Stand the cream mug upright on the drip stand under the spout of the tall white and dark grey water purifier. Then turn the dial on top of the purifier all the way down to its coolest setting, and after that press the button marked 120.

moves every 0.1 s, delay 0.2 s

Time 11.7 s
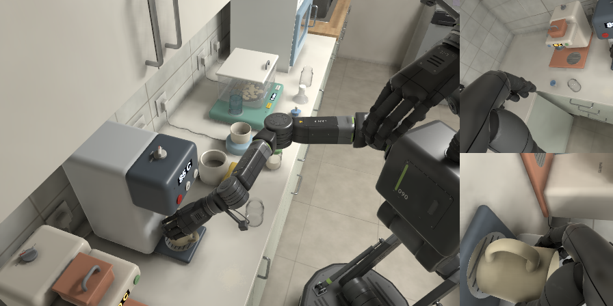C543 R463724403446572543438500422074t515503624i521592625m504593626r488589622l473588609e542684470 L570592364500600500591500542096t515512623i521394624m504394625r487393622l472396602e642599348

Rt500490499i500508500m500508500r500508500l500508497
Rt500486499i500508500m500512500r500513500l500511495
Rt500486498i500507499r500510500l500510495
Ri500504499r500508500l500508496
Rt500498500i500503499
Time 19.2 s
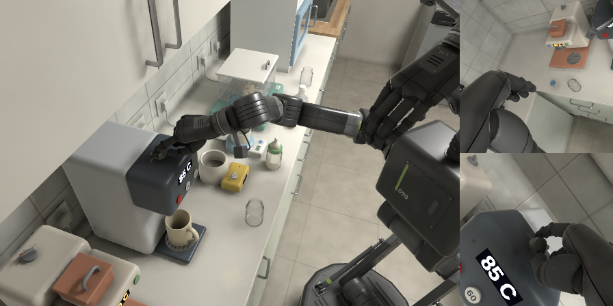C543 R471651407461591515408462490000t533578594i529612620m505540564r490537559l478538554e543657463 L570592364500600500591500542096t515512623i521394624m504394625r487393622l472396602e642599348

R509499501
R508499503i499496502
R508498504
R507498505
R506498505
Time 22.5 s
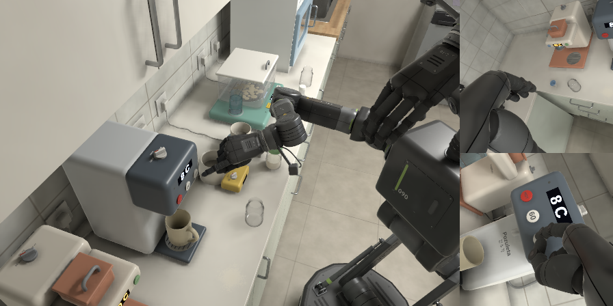C543 R495676419442579522425460447000t533578594i528610621m505540564r490537559l478538554e549674496 L570592364500600500591500542096t515512623i521394624m504394625r487393622l472396602e642599348

R494498502
hold
R498499501
hold
hold
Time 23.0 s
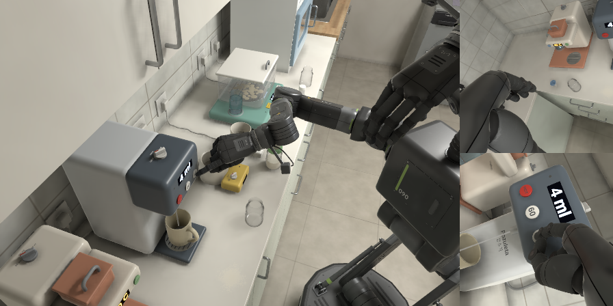C543 R491677421442579522426460446000t533578594i530609621m505540564r490537559l478538554e550674497 L571592364500600500591500542096t515512623i521394624m504394625r487393622l472396602e642599348

hold
R509500496i498502500
R520499492
R533495486
R540490484
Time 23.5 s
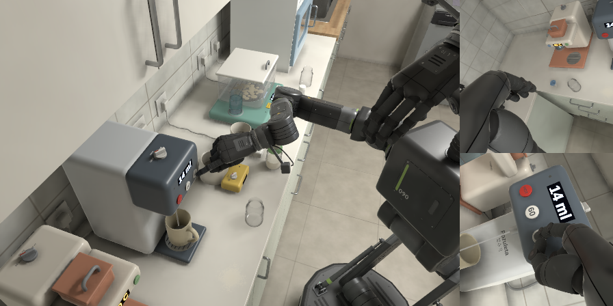C543 R491677421442579521426460446000t533578594i530609621m505540564r490537559l478538554e550675497 L571592364500600500591500542096t515512623i521394624m504394625r487393622l472396602e642599348

R538490485i501499500
R528492489
R516495494
hold
hold
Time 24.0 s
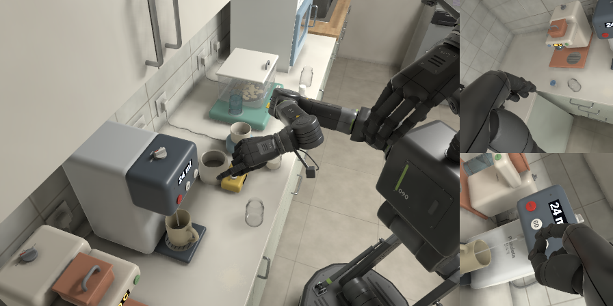C543 R507674415442578522426460446000t533578594i529610622m505540564r490537559l478538554e547672492 L571592364500600500591500542096t515512623i521394624m504394625r487393622l472396602e642599348

hold
hold
hold
R501499498
R501499497
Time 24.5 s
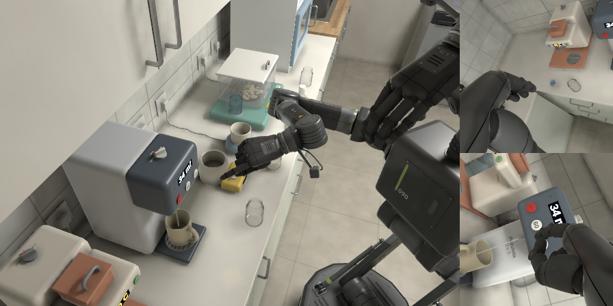C543 R508674415442579522425460446000t533578594i529610622m505540564r490537559l478538554e547672491 L570592364500600500591500542096t515512623i521394624m504394625r487393622l472396602e642599348

hold
hold
hold
hold
hold
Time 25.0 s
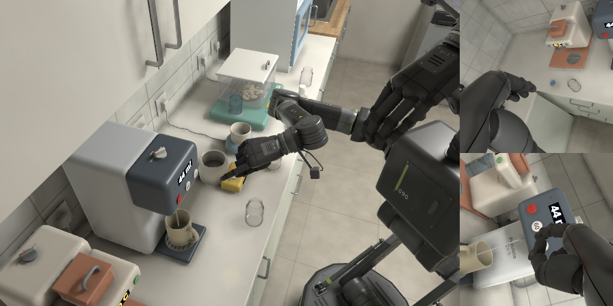C543 R508674414442579522426460446000t533578594i529610622m505540564r490537559l478538554e547672490 L570592364500600500591500542096t515512623i521394624m504394625r487393622l472396602e642599348

hold
hold
hold
hold
hold
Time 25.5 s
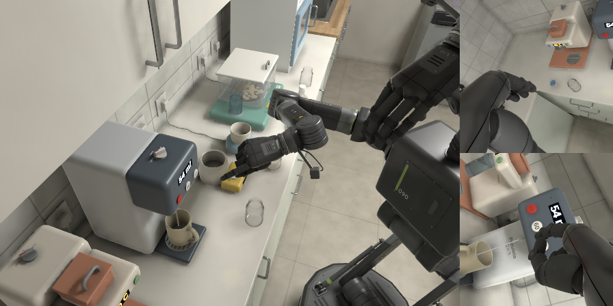C543 R508674414442579522426460446000t533578594i529610622m505540564r490537559l478538554e547672490 L571592364500600500591500542096t515512623i521394624m504394625r487393622l472396602e642599348

hold
hold
hold
hold
hold
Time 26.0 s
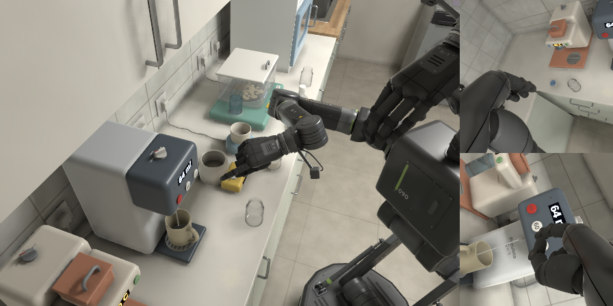C543 R508674414442579522425460446000t533578594i529610622m505540564r490537559l478538554e547672490 L570592364500600500591500542096t515512623i521394624m504394625r487393622l472396602e642599348

hold
hold
hold
hold
hold
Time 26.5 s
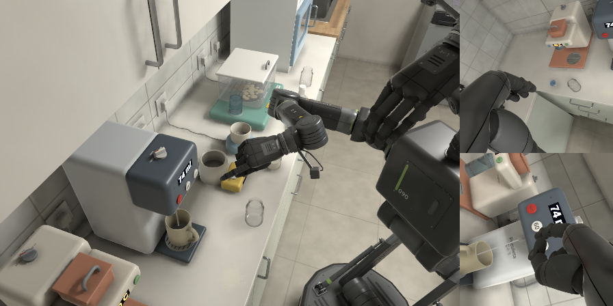C543 R508674414442579522426460446000t533578594i529610622m505540564r490537559l478538554e547672490 L570592364500600500591500542096t515512623i521394624m504394625r487393622l472396602e642599348

hold
hold
hold
hold
hold
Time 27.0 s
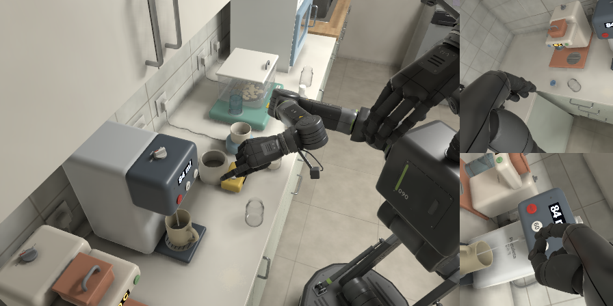C543 R508674414442579522426460446000t533578594i529610622m505540564r490537559l478538554e547672490 L571592364500600500591500542096t515512623i521394624m504394625r487393622l472396602e642599348

hold
hold
hold
hold
hold
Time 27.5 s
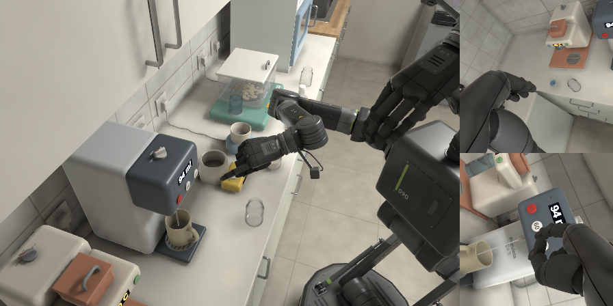C543 R508674414442579522425460446000t533578594i529610622m505540564r490537559l478538554e547672490 L571592364500600500591500542096t515512623i521394624m504394625r487393622l472396602e642599348

hold
hold
hold
hold
hold
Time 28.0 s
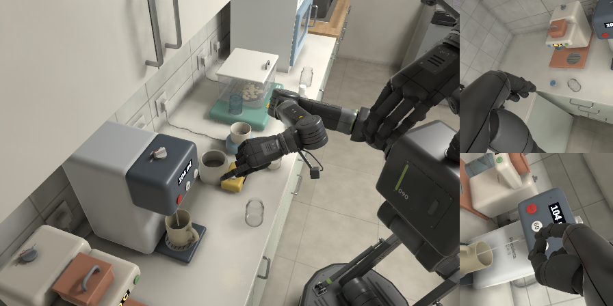C543 R508674414442579522425460446000t533578594i529610622m505540564r490537559l478538554e547672490 L570592364500600500591500542096t515512623i521394624m504394625r487393622l472396602e642599348

hold
hold
hold
hold
hold
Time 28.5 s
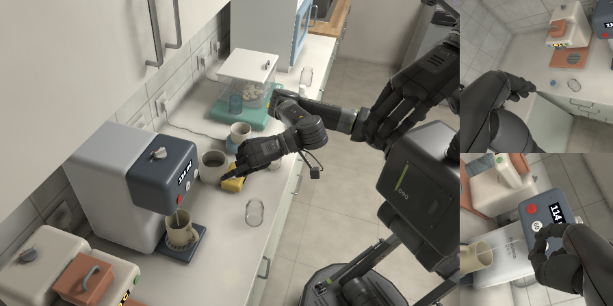C543 R508674414442579522426460446000t533578594i529610622m505540564r490537559l478538554e547672490 L571592364500600500591500542096t515512623i521394624m504394625r487393622l472396602e642599348

hold
hold
hold
hold
hold
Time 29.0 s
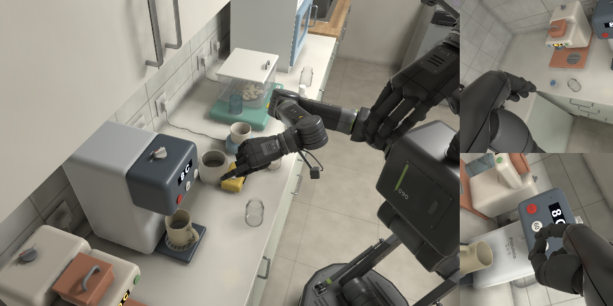C543 R508674414442579522426460446000t533578594i529610622m505540564r490537559l478538554e547672490 L571592364500600500591500542096t515512623i521394624m504394625r487393622l472396602e642599348

hold
hold
hold
hold
hold
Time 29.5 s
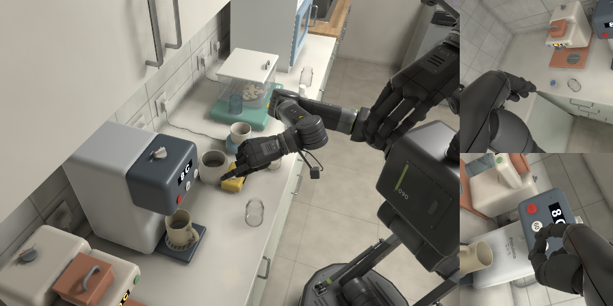C543 R508674414442579522426460446000t533578594i529610622m505540564r490537559l478538554e547672490 L571592364500600500591500542096t515512623i521394624m504394625r487393622l472396602e642599348

done
